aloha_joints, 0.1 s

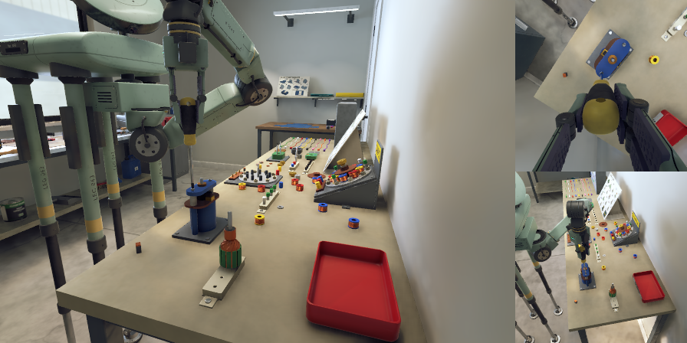R joints -33 115 48 110 48 115 131, 496 -167 290, 0 0 -100, 74 68 0, 31. Torso joints 618. Base. Camera 872 -671 331, -38 89 -26, 92 39 1
[-0.571, 2.007, 0.838, 1.913, 0.840, 2.014, 2.286, 0.26, 0.618, 0.000, 0.000, 0.000]

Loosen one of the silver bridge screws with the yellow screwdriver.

[-0.664, 2.101, 0.892, 1.916, 0.792, 1.916, 1.965, 0.18, 0.618, 0.000, 0.000, 0.000]
